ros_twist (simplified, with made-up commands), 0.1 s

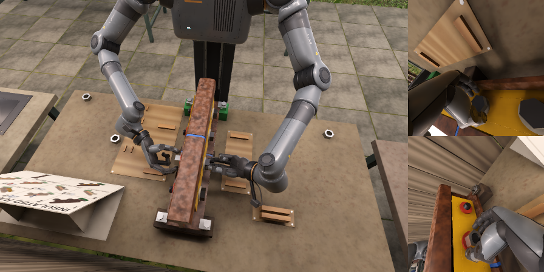R 554 -62 116, 0 100 1, 81 0 -59, 46, tips 17 15 124, 26 78 125, 6 78 125, -13 40 67. L 553 68 112, 0 -100 -1, 62 0 79, 47, tips 17 -15 124, 26 -78 125, 6 -79 125, -13 -40 67. Base. Camera 840 88 795, -51 -8 -86, -15 99 0

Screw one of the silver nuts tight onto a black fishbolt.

right_twist: {linear: {x: 0.005, y: 0.000, z: -0.002}, angular: {x: 0.01, y: -0.56, z: -0.03}}
right_gripper: {position: 0.046}
right_thumb: {thumb_x: 0.000, thumb_y: 0.000, thumb_z: 0.000}
right_index: {index_x: 0.000, index_y: 0.000, index_z: 0.000}
right_middle: {middle_x: 0.000, middle_y: 0.000, middle_z: 0.000}
right_ring: {ring_x: 0.000, ring_y: 0.000, ring_z: 0.000}
left_twist: {linear: {x: -0.005, y: -0.004, z: -0.003}, angular: {x: -0.01, y: 0.52, z: -0.01}}
left_gripper: {position: 0.047}
left_thumb: {thumb_x: 0.000, thumb_y: 0.000, thumb_z: 0.000}
left_index: {index_x: 0.000, index_y: 0.000, index_z: 0.000}
left_middle: {middle_x: 0.000, middle_y: 0.000, middle_z: 0.000}
left_ring: {ring_x: 0.000, ring_y: 0.000, ring_z: 0.000}
cmd_vel: {linear: {x: 0.000, y: 0.000}, angular: {z: 0.00}}
